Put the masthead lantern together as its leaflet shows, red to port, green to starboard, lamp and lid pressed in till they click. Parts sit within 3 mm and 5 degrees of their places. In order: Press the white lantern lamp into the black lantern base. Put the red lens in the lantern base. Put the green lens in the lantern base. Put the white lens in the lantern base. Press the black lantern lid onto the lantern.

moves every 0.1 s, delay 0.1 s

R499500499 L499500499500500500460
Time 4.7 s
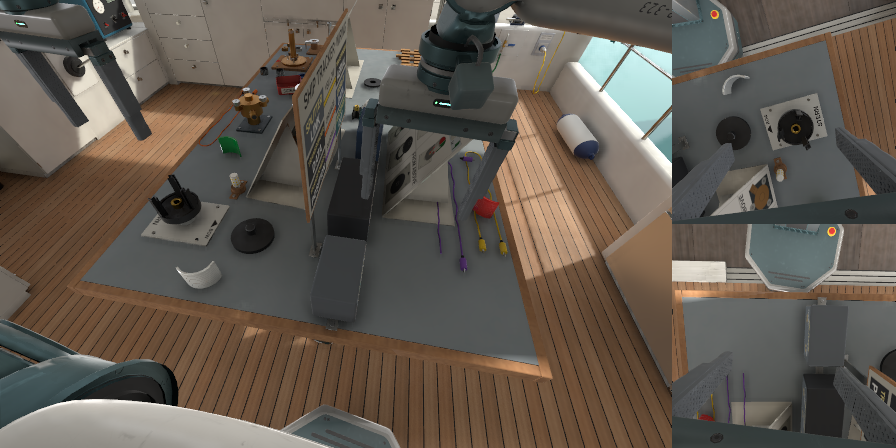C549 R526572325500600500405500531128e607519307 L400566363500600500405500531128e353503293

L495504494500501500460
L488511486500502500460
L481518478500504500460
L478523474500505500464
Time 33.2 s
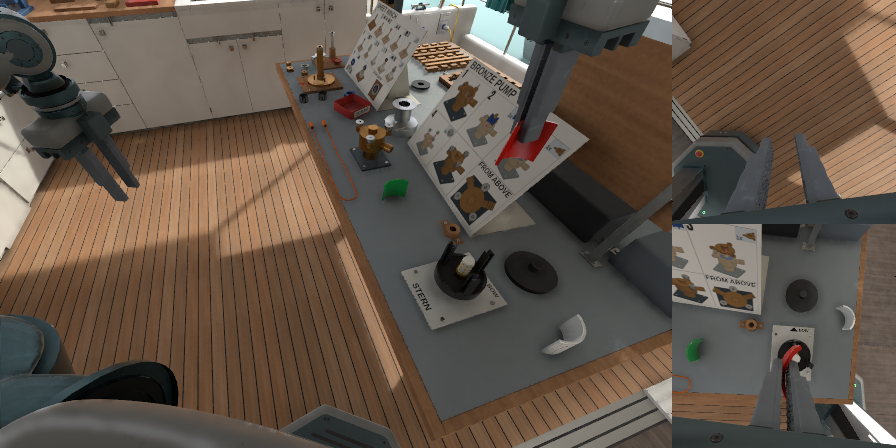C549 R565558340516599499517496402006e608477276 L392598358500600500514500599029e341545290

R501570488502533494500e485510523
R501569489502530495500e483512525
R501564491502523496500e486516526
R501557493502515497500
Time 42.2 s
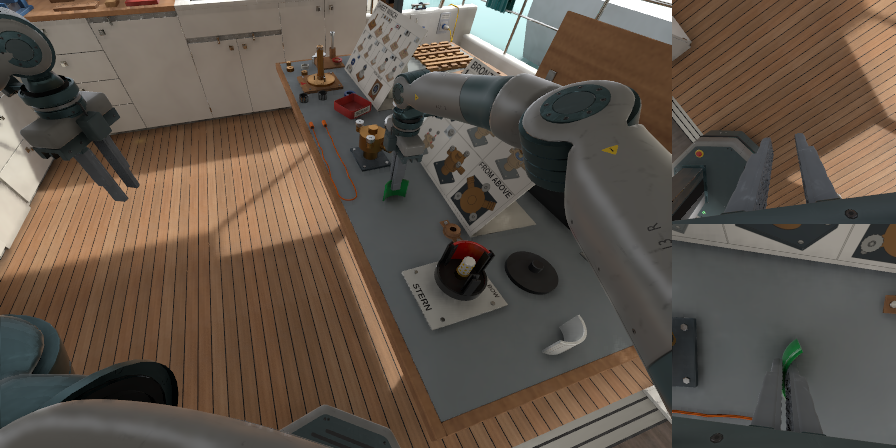C549 R539634401501600500521500402005e568545323 L392598357501600500514500599029e341545290

hold
hold
R501487498
R501474497
R502463493501494500500
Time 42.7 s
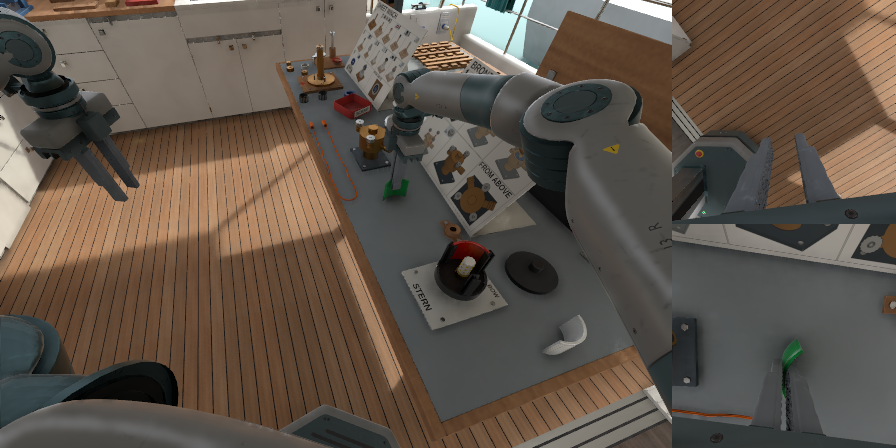C549 R539632401501600500521500402005e568544322 L392598357501600500514500599029e341545290

R504461486500485501500
R508467477500472501500e528468492
R512474469499461501500e535470489
R515479462499453500500e541474487
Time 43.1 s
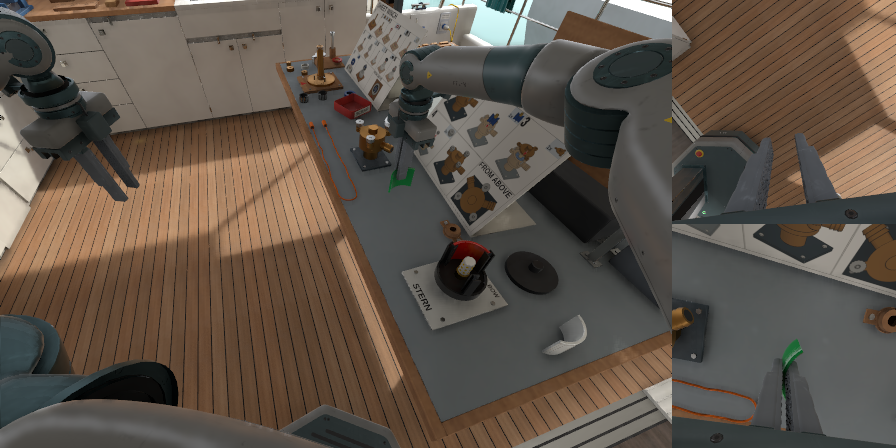C549 R540621396500600501539501408005e574534321 L392598357501600500514500599029e341545290

R515481460499449500500e544480484
R515482459499448500500e543483483
R516483459499447500500e541485482
R516483459499447500500
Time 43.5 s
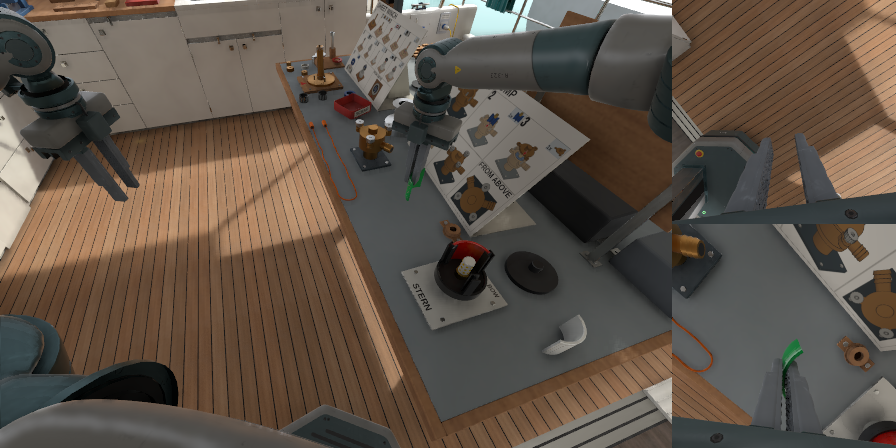C549 R545615384500600501583500444005e588525315 L392598357501600500514500599029e341545290

R516483459499447500500
R515483459499447500500
R515483459499448500500
R515483460499448501500
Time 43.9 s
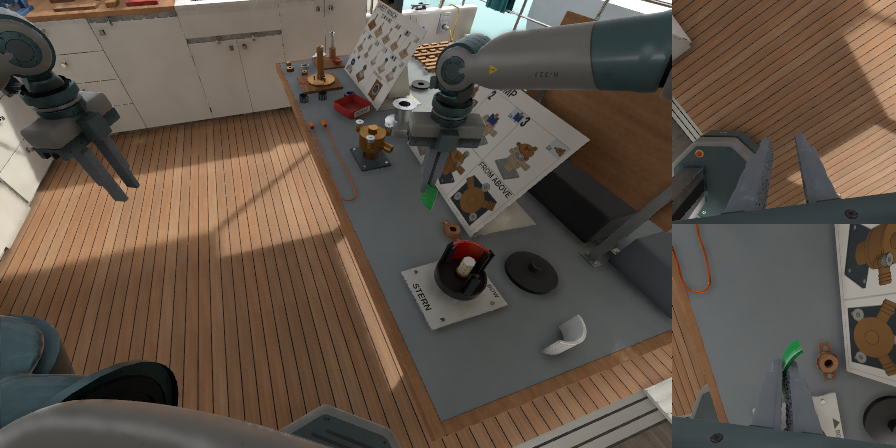C549 R550609371501600501600499500005e602520309 L392598357501600500514500599029e341545290

R516484460499448500500
R516484460499447500500e532496478
R515483459499447500500e529495478
R515482459499447500500e529496477
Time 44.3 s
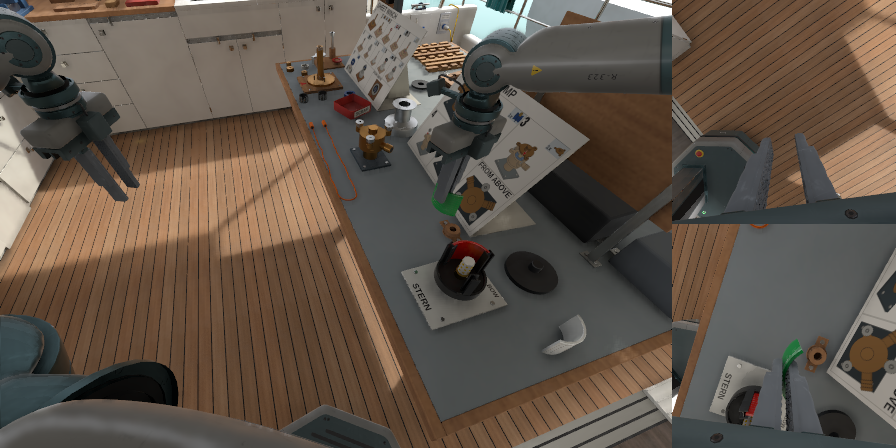C549 R555604359500600501583499556005e613518301 L392598357501600500514500599029e341545290

R515483459499448500500e528498477
R515484460499448500500e528500477
R515484460499447500500e527501476
R515483460499447500500e526501476
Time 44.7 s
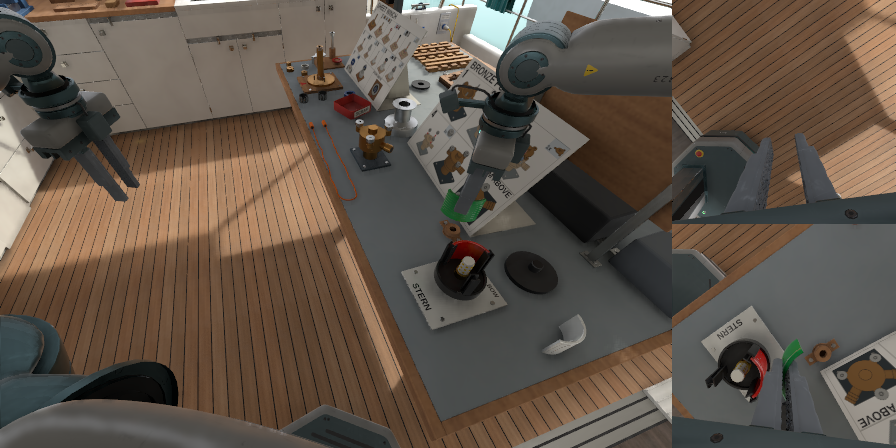C549 R560599346500600501537499593005e623516293 L392598357501600500514500599029e341545290

R515483460499447500500e525502475
R515483460499448500500e524502475
R515484460499448500500e523503475
R514485461499449500500e522505476
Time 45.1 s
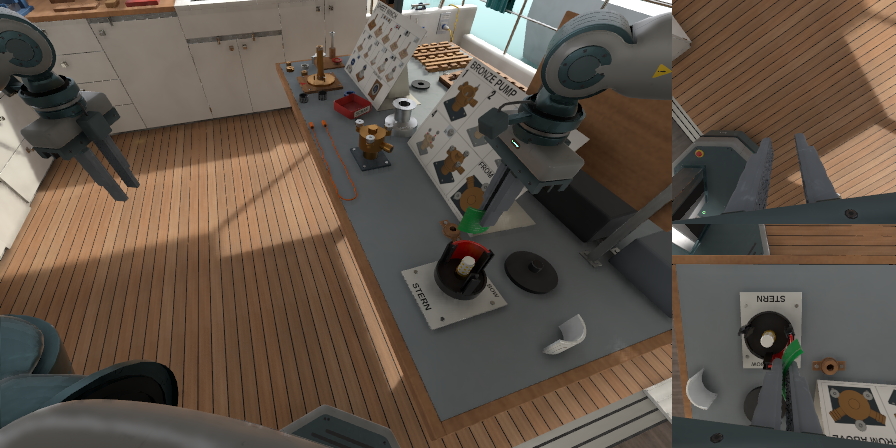C549 R565593333500600500478499598005e632515284 L392598358501600500514500599029e341545290

R513488463499452500500e520505477
R511499469499460500500
R509512476499469500500
R505521485500480500500
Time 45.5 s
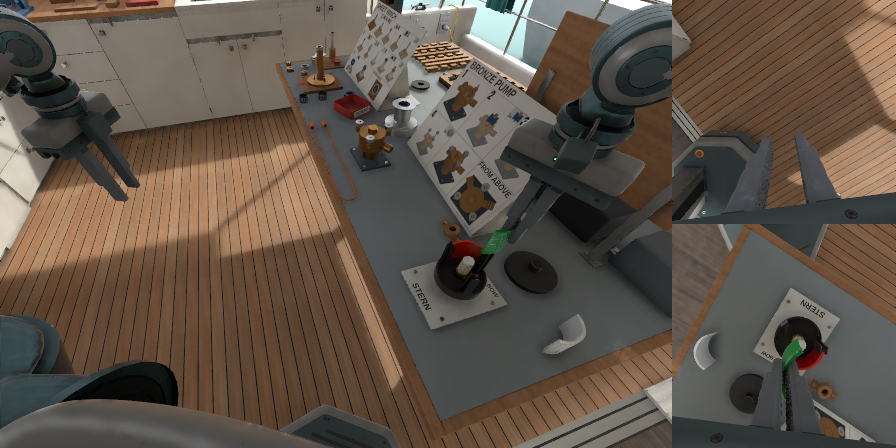C549 R569591322500600500432500574005e639517276 L392598358500600500514500599029e341545290

R502523492
R501516497500496500500
hold
hold
